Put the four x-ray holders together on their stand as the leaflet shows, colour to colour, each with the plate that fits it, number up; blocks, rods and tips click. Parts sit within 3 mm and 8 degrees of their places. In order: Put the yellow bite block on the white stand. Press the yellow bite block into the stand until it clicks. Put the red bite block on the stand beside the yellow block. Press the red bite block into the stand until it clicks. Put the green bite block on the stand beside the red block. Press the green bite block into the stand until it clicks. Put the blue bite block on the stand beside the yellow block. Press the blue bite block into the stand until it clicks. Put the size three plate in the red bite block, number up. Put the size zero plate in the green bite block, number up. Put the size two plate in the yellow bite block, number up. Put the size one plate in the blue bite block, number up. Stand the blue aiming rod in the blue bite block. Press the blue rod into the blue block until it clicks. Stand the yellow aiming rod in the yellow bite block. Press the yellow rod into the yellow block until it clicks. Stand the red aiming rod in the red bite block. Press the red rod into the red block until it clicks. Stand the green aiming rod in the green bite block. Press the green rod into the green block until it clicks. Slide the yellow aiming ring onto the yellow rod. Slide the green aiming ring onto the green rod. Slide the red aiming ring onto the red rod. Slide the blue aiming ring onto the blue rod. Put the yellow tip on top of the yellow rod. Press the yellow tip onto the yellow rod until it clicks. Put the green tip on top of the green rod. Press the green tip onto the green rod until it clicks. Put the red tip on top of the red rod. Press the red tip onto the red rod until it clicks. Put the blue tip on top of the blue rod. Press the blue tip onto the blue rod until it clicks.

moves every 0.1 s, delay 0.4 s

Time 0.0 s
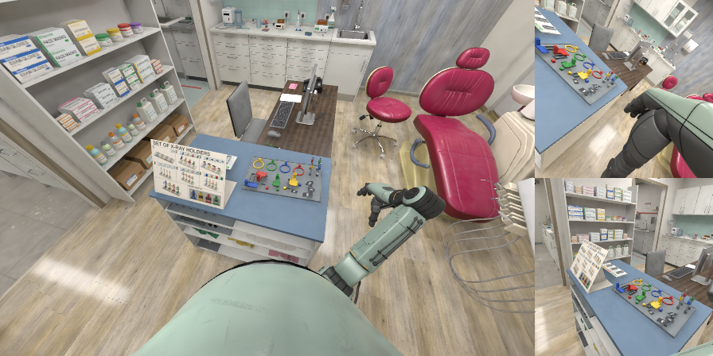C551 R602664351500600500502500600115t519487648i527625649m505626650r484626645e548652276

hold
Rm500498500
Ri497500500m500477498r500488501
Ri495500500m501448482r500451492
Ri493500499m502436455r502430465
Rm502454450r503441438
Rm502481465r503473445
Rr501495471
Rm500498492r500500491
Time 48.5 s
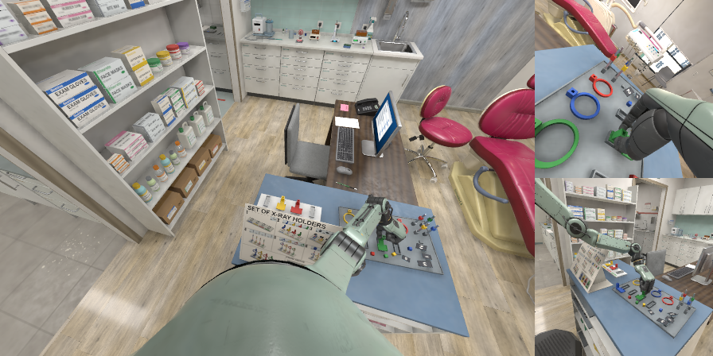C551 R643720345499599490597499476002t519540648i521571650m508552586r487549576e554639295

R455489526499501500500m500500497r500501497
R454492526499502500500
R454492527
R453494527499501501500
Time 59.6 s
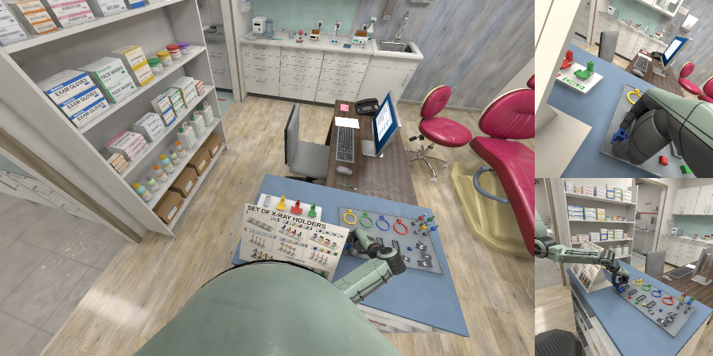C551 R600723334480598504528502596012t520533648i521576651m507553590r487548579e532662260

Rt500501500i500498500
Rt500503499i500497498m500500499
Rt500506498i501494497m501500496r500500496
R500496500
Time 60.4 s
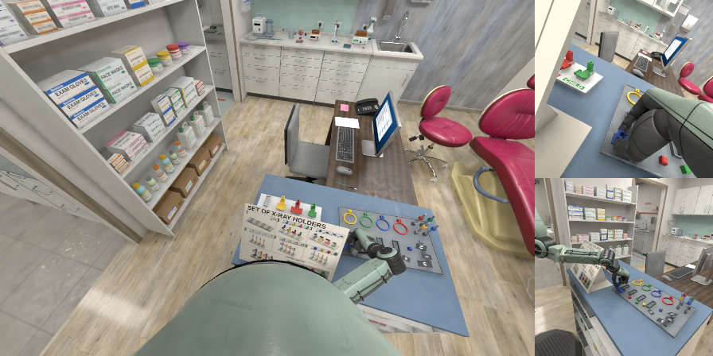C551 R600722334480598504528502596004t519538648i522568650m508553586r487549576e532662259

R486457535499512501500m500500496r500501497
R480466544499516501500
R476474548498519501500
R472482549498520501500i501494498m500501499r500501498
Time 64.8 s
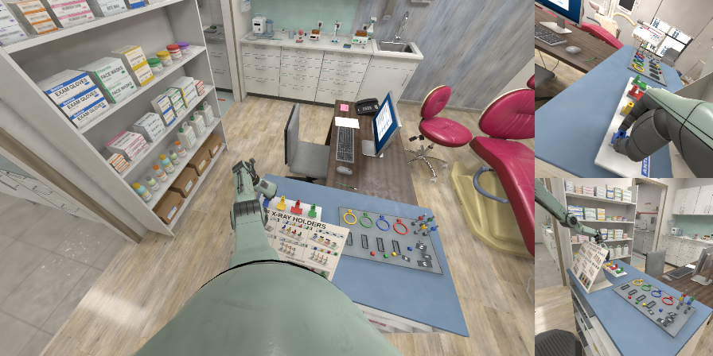C551 R504720404501598519595505468004t520538649i522568650m508554578r487550569e489631320

hold
Rt500499500
Rt500499500i500501500
Rt500498500
Rt500495500i499506500m500500501r500500501
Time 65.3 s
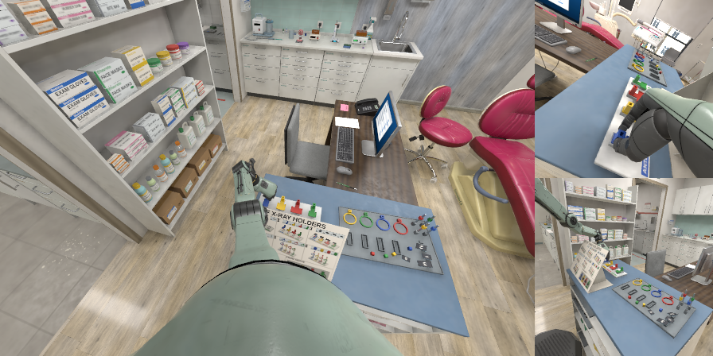C551 R504720404501598519595505468006t520537649i522570650m508554578r487550569e489631320

Ri499509500m500501504r500499505
Rt500498500m500499508r500499507
Ri499504500r500499507
Rt500502500m500500503r500499505
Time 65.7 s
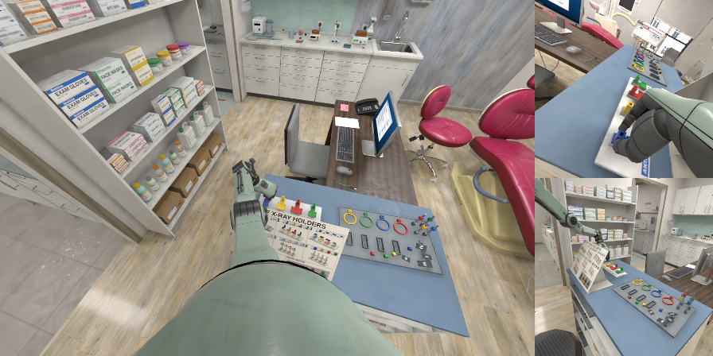C551 R504720404501598519595505468008t519535649i522571650m508554578r487550569e489631320

Rm500500503r500499503
R500500496498499500500r500500502
R500500490496498500500r500500501
R501501486493497501500m500500502
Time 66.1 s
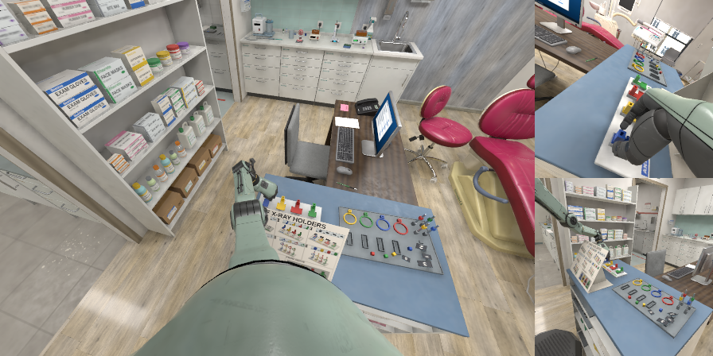C551 R504720404501598519595505468015t519532649i521579650m508553586r487549577e489631320

R504502484489496501500
R507502486489496500500
R508505489492497500500
R506507493495498500500
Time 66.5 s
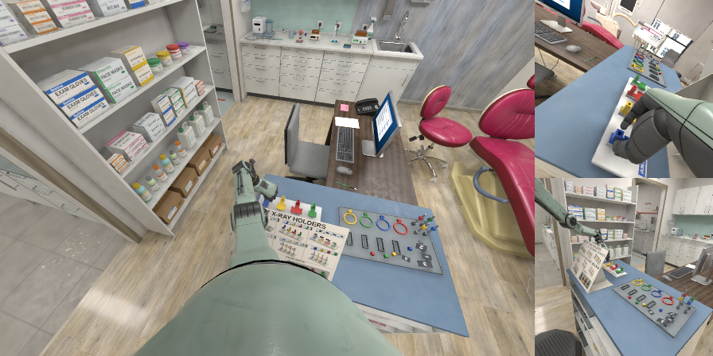C551 R504720401500599514595504470014t519533649i520579650m508553588r487548579e489634318

R503507496
R500506500500500500500
R499509499
R500511499
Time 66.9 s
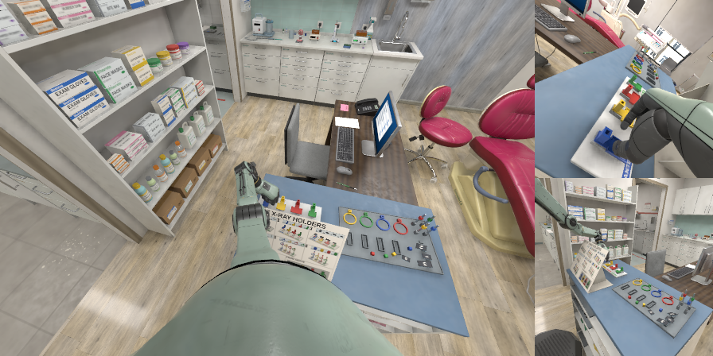C551 R506722395499600501597501475014t519533649i520579650m508553590r487548579e491633319

R500513498t502498501
hold
R501512496t504496502
Rt505494502
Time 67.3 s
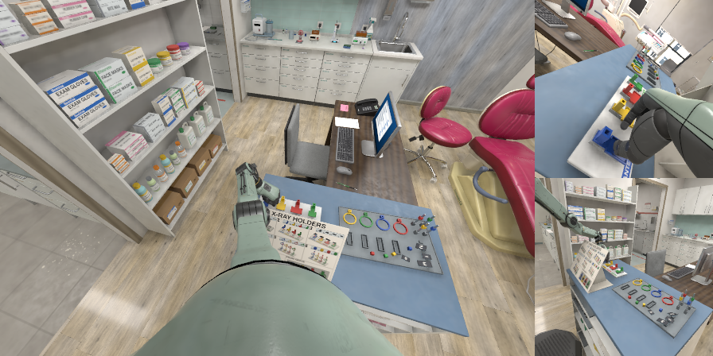C551 R506723396499600501597501476012t518535648i520579650m508553590r487548579e490630322

Rt506494502
Rt507493503
R501509496t507492503
R501504496t508492503
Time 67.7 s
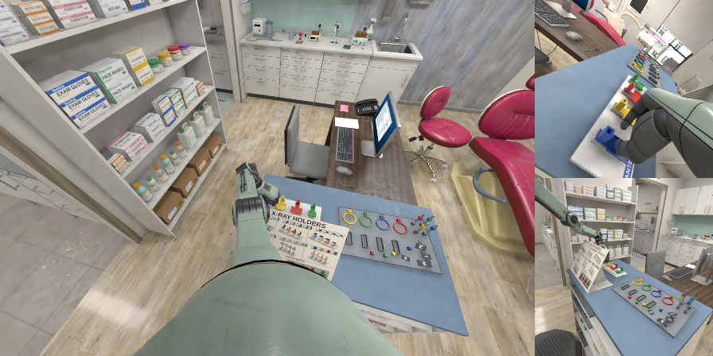C550 R506724397498600501597502476010t516537647i520579650m508553590r487548579e490630324

R501497497t508491502
R500489498t507492502
R500488499t501499500
R501496498500501499500t496504499
R502502498
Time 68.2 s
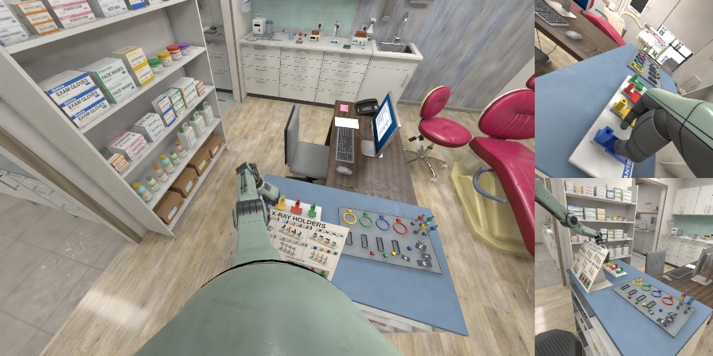C551 R506723395498600501597502476013t520534649i520579650m508553590r487548579e491633319

R501502499500501500500t496504499
hold
hold
R500500500
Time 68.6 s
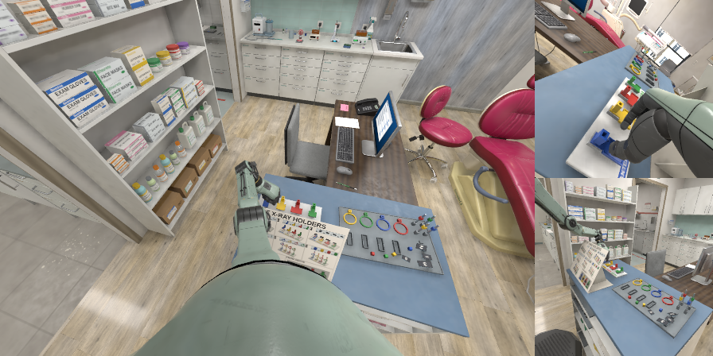C551 R507720394499600500597501475016t522531650i520579650m508553590r487548579e491635318

R500503500
R500506500500500499500
R500508500
R499508501
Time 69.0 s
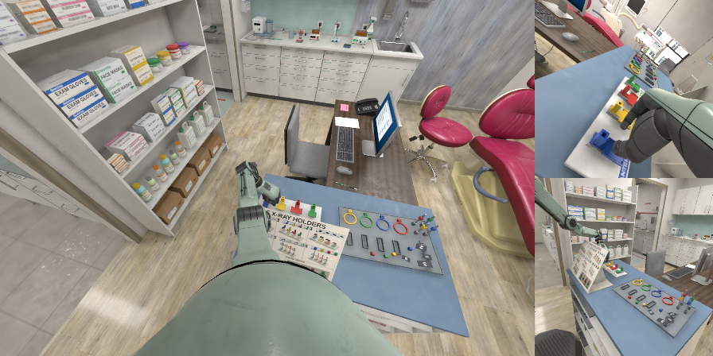C551 R507721394499600500597501474014t519533649i520579650m508553590r487548579e491635318

R499508501
R499510499t502499500
R500512498
R501514498t503496501
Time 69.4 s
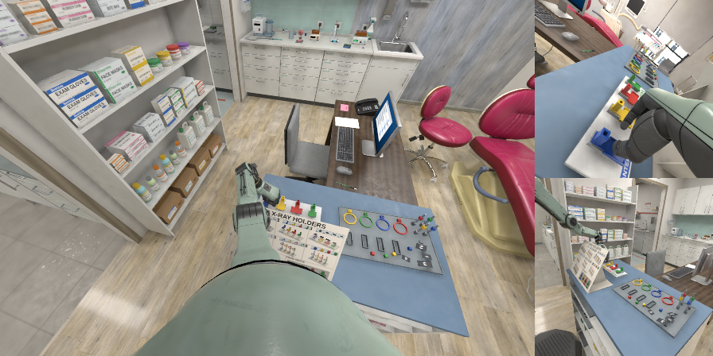C551 R507723394500600500597500474013t519534649i520579650m508553590r487548579e490631321

Rt504495502
Rt507493503
Rt508492503
R502513493t510491503
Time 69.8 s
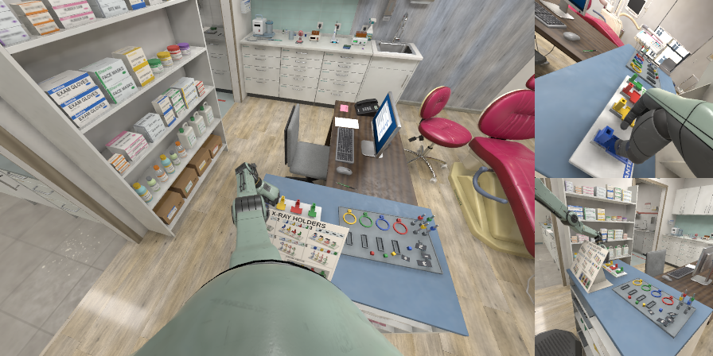C550 R506724397499600502597501474010t516537647i520579650m508553590r487548579e489626327

Rt511490504
Rt512489504
R501512494t513488504
R501509495t514488503
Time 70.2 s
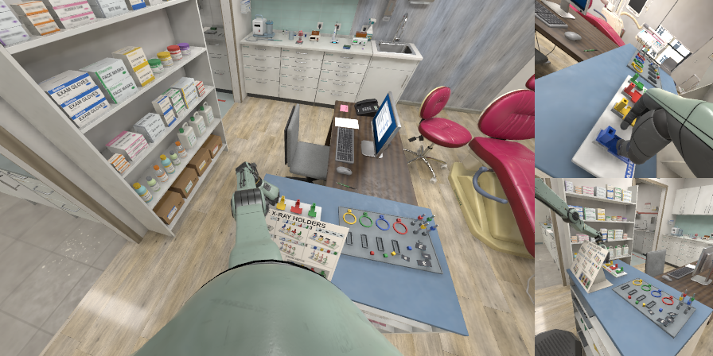C550 R506724398499600501597502474009t514538647i520579650m508553590r487548579e490625327

R501503496t514487503
R501498497
R500495497t508491501
R500493498t503496500
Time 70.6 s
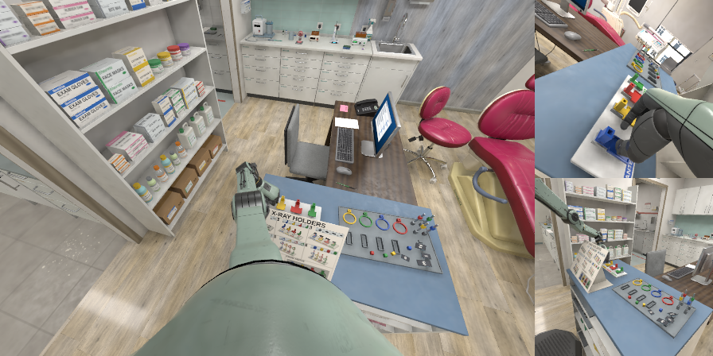C550 R506723397498600501597502474010t516537648i520579650m508553590r487548579e490628325

R501493499t501499500
Rt494505499
Rt491508499
hold
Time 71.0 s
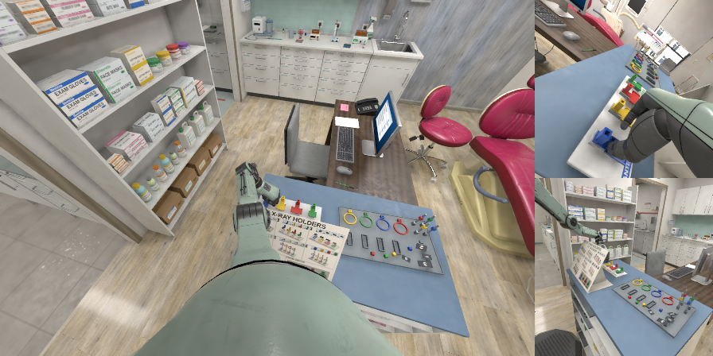C551 R507722394500600500597500474021t528526650i520579650m508553590r487548579e491634318

Rt496504499
hold
R500503499
R501506500499500500500
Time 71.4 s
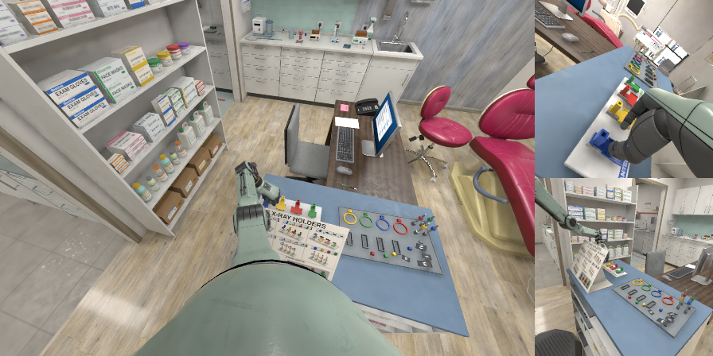C551 R507721394500600500597500474016t522531650i520579650m508553590r487548579e491634318

R500508501
R500508501
R499508500
R500510498
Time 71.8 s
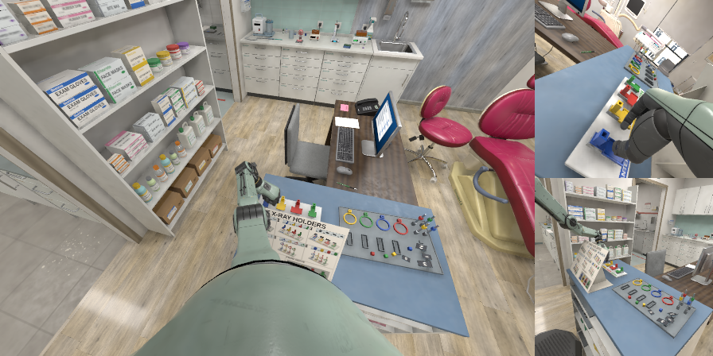C551 R507722394500600500597500474014t520533649i520579650m508553590r487548579e490632320

R500512498t502498501
R501513497t503497501e497478516
R501513495e498488508
Rt506494503
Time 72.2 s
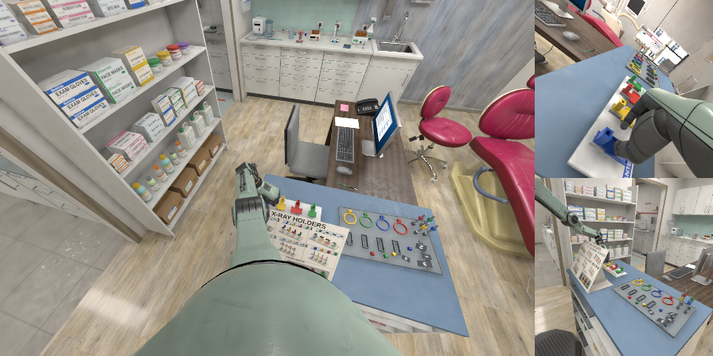C551 R507723396500600500597500474012t518535648i520579650m508553590r487548579e490627325

Rt508493503
Rt509491503
Rt510490503e500511493
R502510495t510490503e501522484
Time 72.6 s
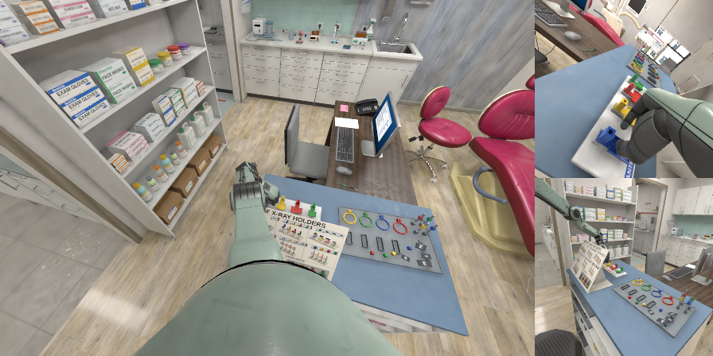C550 R506723398499600501597501474009t515538647i520579650m508553590r487548579e489619331

R502506495t511489504e503533475
R501502494t512489504e502530477
R500498495t512489503e500516486
R500496497
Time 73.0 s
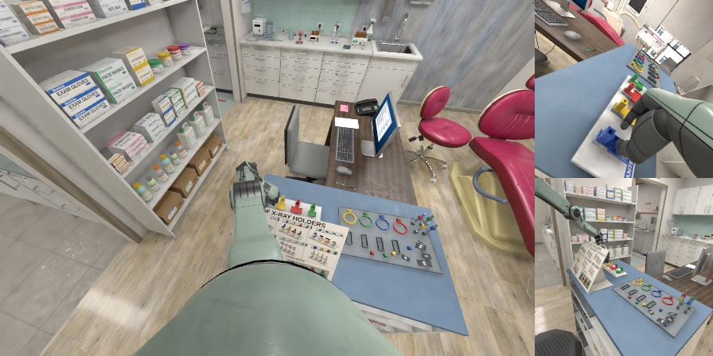C550 R506723398499600500597502474009t515538647i520579650m508553590r487548579e489622329

R500494499t501497500
R501494499t496503499
Rt493506498
Rt494506498
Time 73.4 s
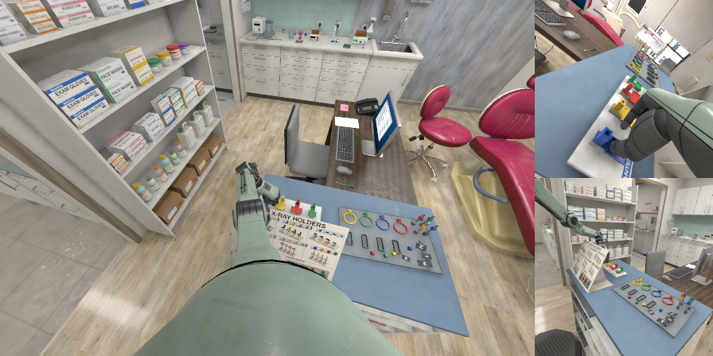C551 R506722394499600500597501474020t527527651i520579650m508553590r487548579e490632320

Rt496504499
hold
hold
R500502500
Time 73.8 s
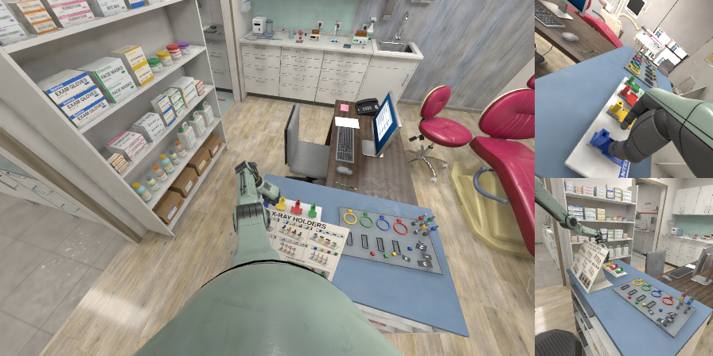C551 R507721394500600499597500474016t522531650i520579650m508553590r487548579e491633319

R500505500501500500500
R500507500
R500508499
R499507500
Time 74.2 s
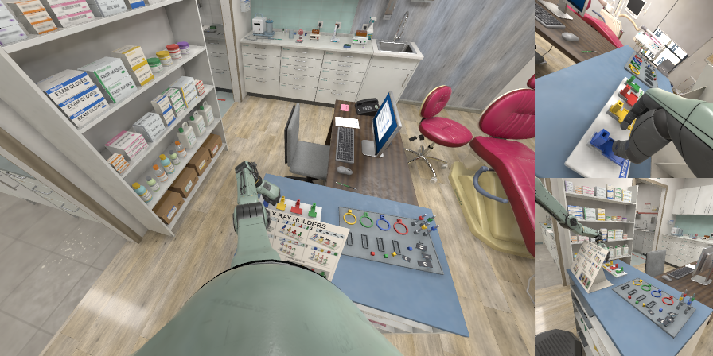C551 R507721394500600499597500474014t520533649i520579650m508553590r487548579e491633320

R499509499
R500512499t501499500
R501513498
R501514497t503496501
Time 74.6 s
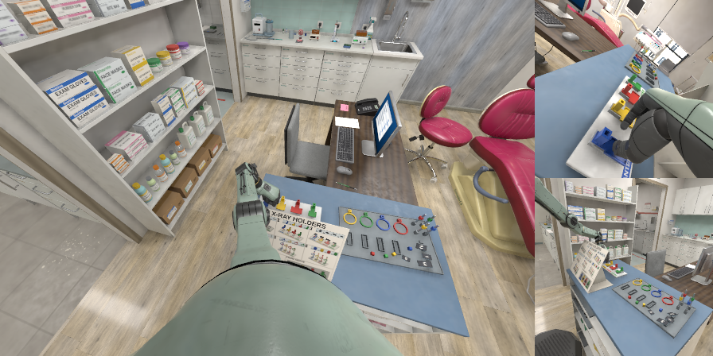C551 R507723395500600500597500474013t519534649i520579650m508553590r487548579e490631321

Rt505495502
Rt507493503
Rt508492503
R502512493t510489504i500501500
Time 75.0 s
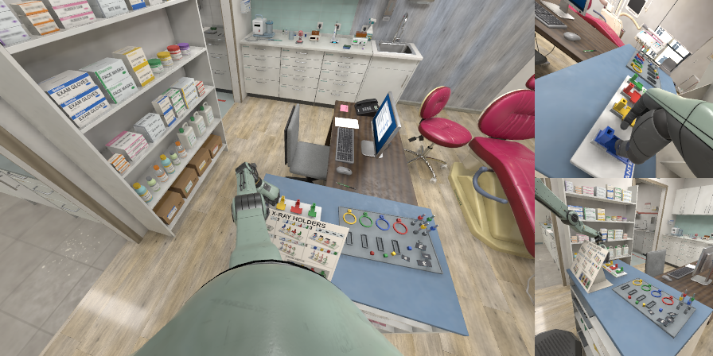C550 R506724397499600502597501474010t515537647i520579650m508553590r487548579e490625328

R502508494t511484504i500505500
R502503494t511479503i499508500
R501497495t511478502
R500490497t508481501
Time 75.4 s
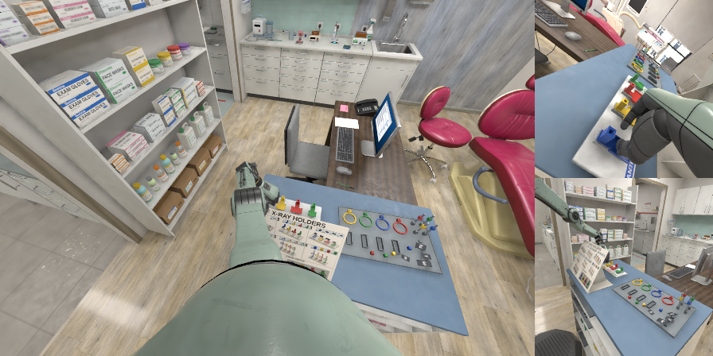C550 R506724398499600501597502474009t515538647i520579650m508553590r487548579e490624328

R500480499501500499500t503487500
R501475498t497499500
R503474497501500499500t493509499
R506474497502499499500t493511499
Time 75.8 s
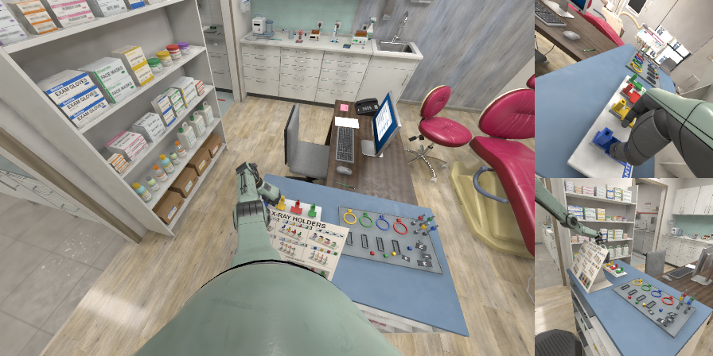C551 R507722394499600500597501474028t525523649i520587650m508553590r487548579e491634318

R509473496503499500500
R511471494504499500500
R514469493505498499500
R518468490506498499500
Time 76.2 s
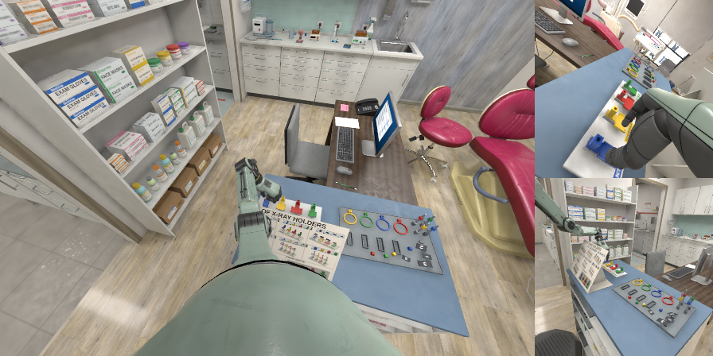C551 R508711394500600503597500475031t522520649i520587650m508553590r487548579e492641312

R522467489506497498500
R528466487506496497500
R533466485507496497500
R537467483507496496500
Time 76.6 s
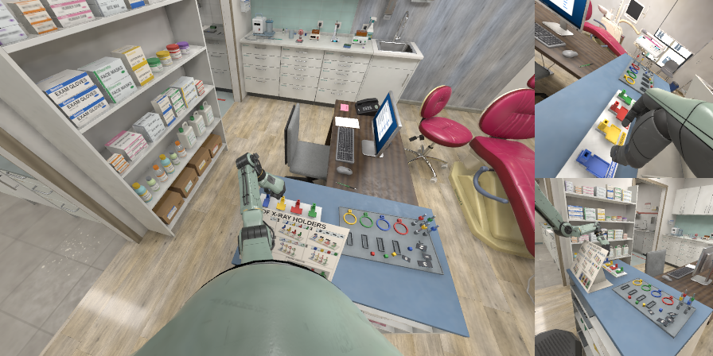C551 R513698392500600510597502477027t520524649i520587650m508553590r487548579e496648303

R539468482505495496500
R541471482503495496500
R543473482501495495500
R544476481499495495500
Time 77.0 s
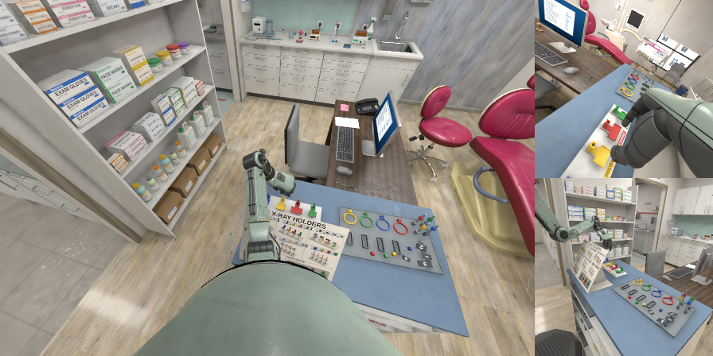C551 R526683387503598520599501483027t519525649i520587650m508553590r487548579e501655293

R544477482498495496500
R545479482496495497500
R545481482494495498500
R546483483492495500500
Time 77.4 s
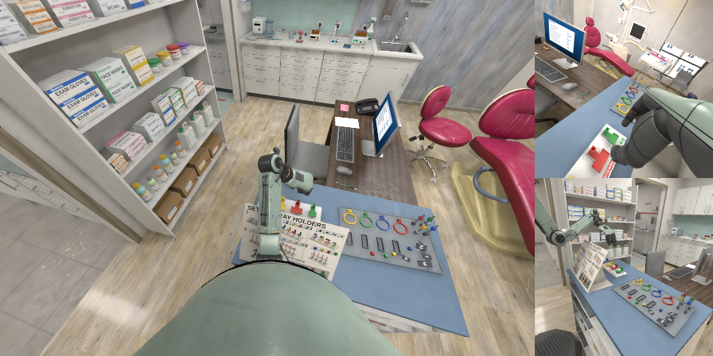C551 R544670379507597525600495491027t519525649i520587650m508553590r487548579e507658287

R546484483490495501500
R545486484490495503500
R542489485490495504500
R534492487492497504500
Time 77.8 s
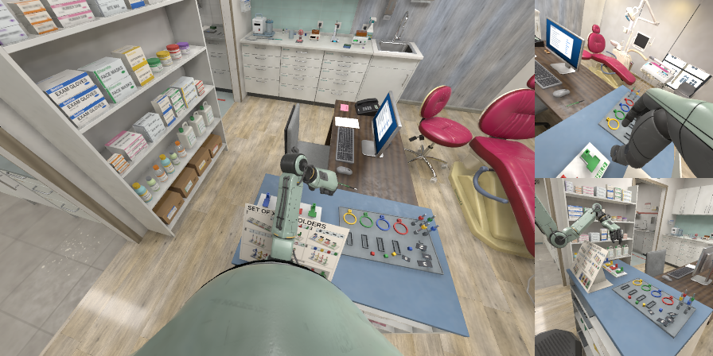C551 R564661371508598518600492500027t519525649i520587650m508553590r487548579e516657288

R525495490495498502500
R513498495
R504499498499500500500
R499500500
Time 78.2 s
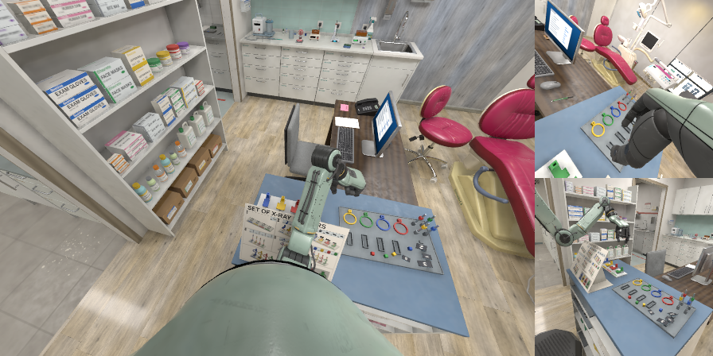C551 R583656364502600504600498509027t519525649i519587650m508553590r487548579e527652293

hold
hold
hold
B500500501
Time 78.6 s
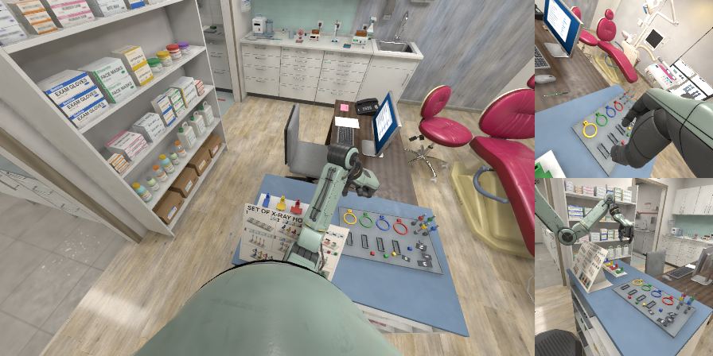C551 R588655362500600500600500510026t519525649i519587650m508553590r487548579e529651294

B499500504
B498500510
B498500516
B497500522
